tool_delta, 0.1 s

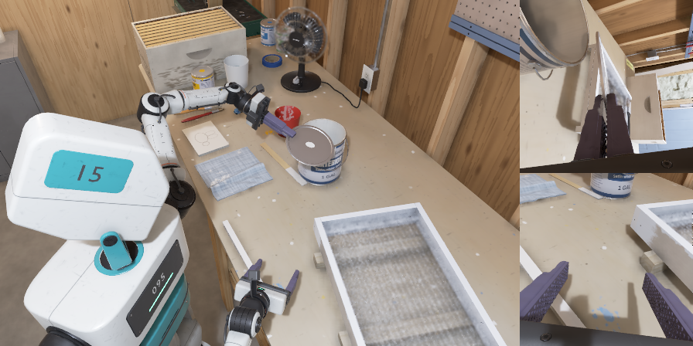R 23 974 629, 32 47 83, 93 0 -36, 100. L 83 812 1050, 79 32 -53, 22 -94 -25, 3. Camera 1057, -2 68 73, 100 3 0

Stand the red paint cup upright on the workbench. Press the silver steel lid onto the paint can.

R500500500 L531486490487517495497
